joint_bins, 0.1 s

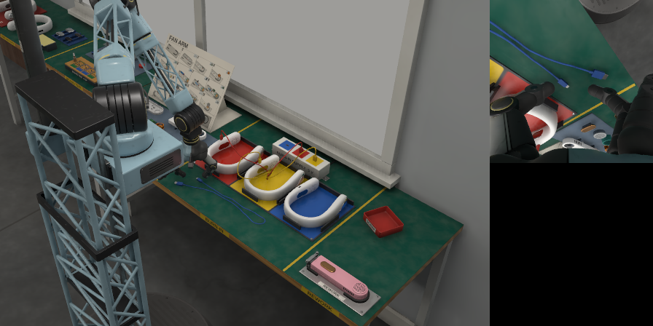R joints -60 74 -33 132 -50 -42 -39, 433 181 35, 7 8 -99, -70 71 0, 60, tips 0 -42 167, 30 125 157, 0 41 169, -30 122 159. Torso joints 697. Base. Camera -637 -1230 1489, 54 57 -62, 73 -68 0

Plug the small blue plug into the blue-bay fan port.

128 128 125 130 126 121 122 86 128 131 124 128 128 128 128 125 124 128 128 129 128 128 128 128
